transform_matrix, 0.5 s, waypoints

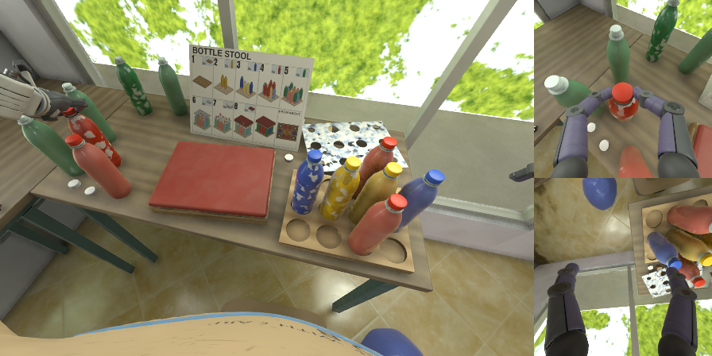R 331 -403 1128, 14 -5 -99, 29 96 0, 126, tips 0 -74 146, 0 74 147. L 506 617 1022, 63 44 -64, 58 -82 0, 24, tips 0 20 145, 0 -21 146. Base. Head 9 53. Camera 92 13 1389, 59 9 -80, 16 -99 0
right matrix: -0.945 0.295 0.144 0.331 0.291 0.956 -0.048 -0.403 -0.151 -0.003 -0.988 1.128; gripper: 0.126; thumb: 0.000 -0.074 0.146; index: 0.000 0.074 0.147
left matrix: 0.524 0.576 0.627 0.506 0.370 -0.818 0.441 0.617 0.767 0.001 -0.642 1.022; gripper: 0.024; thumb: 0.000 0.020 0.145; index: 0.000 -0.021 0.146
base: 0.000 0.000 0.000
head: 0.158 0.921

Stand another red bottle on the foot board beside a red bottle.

right matrix: -0.945 0.295 0.144 0.331 0.291 0.956 -0.046 -0.402 -0.151 -0.002 -0.988 1.128
left matrix: 0.524 0.576 0.628 0.506 0.370 -0.818 0.441 0.613 0.767 0.001 -0.641 1.059; gripper: 0.010; thumb: 0.000 0.007 0.140; index: 0.000 0.000 0.138
base: 0.000 0.000 0.001
